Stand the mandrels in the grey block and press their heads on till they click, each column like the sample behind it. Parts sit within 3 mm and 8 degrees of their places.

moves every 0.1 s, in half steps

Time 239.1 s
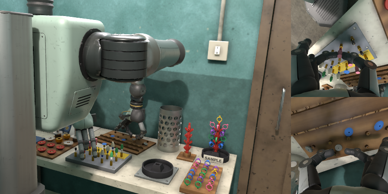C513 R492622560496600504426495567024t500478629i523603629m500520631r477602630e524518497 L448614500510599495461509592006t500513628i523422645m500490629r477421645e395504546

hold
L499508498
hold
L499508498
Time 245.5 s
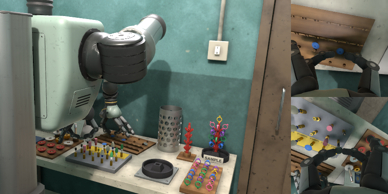C513 R441610513496600499401496486014t500482629i523577645m500513631r477582644e506498500 L467622567508600495411509545021t500520629i523397629m500482630r477398629e400513546

R501508497
R501500497
hold
hold
R500500500t500508496i500502500m500487492
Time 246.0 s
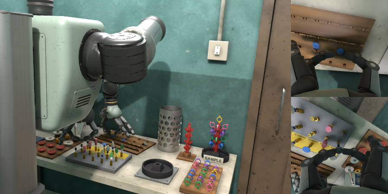C513 R441611513495600500401495486014t500482629i523577645m500513631r477582644e506499500 L467622567508600495411509545021t500520629i523397629m500482630r477398629e400513546

R500502500t500510495m500484490
R500506500i500501500m500483490
R502506499t500511494i500499500
R501506497r500499500
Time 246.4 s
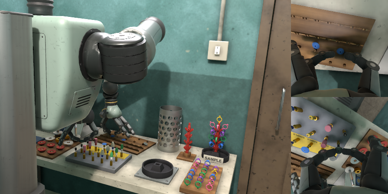C513 R441612513495600499401495486013t500482629i523578645m500513631r477582644e505500501 L467622567508600495411509545021t500520629i523397629m500482630r477398629e400513546

R501506497
R499506498
R500504500r500498501
R501504497
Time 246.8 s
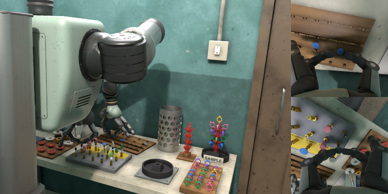C513 R441614513495600499401495486013t500482629i523578645m500513631r477580644e505501501 L467622567508600495411509545021t500520629i523397629m500482630r477398629e400513546

R501504497
R501504497
R499504498
hold
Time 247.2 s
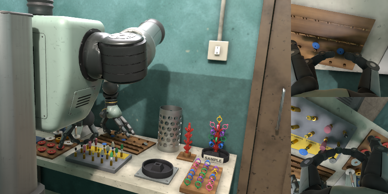C513 R441614513495600500401495486014t500482629i523578645m500513631r477579645e505502501 L467622567508600495411509545021t500520629i523397629m500482630r477398629e400513546

R501498497
hold
hold
hold
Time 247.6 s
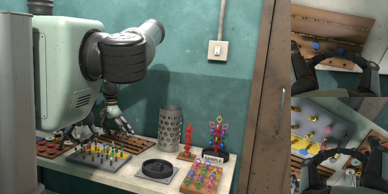C513 R441614513495600499401495486014t500482629i523578645m500513631r477579645e505501501 L467622567508600495411509545021t500520629i523397629m500482630r477398629e400513546

hold
hold
R499500498
R499506498
R499510498
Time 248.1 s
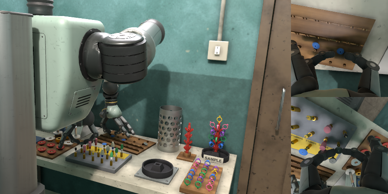C513 R441614513495600500401495486014t500482629i523578645m500513631r477579645e505502501 L467622567508600495411509545021t500520629i523397629m500482630r477398629e400513546

R499514498
hold
R501510497
R500510496
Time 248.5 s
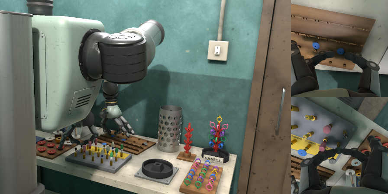C513 R441615513495600500401495486014t500482629i523578645m500513631r477579645e505502501 L467622567508600495411509545021t500520629i523397629m500482630r477398629e400513546

R500510496
hold
hold
Rt500510495m500484492r500499500 L499504498
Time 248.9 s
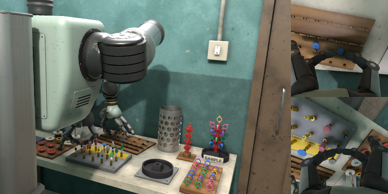C513 R441615513495600500401495486014t500482629i523578645m500513630r477579645e505502501 L467622567508600495411509545021t500520629i523397629m500482630r477398629e400513546

Rt500509496m500486493 L500512500
Rm500487494 L499514498
Rt500508497m500488495 L501512497
Rt500507497m500489495 L501508497
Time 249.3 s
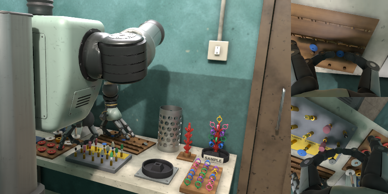C513 R441615513495600500401495486014t500482629i523578645m500513630r477577645e505502501 L467625567508600495411509545021t500520628i523397629m500482630r477398629e401515546

L499504498
Rt500505498m500492497 Lt500499501m500502500
Rt500502499m500497499 Lt500496501m500505500
Rt500499500m500500501
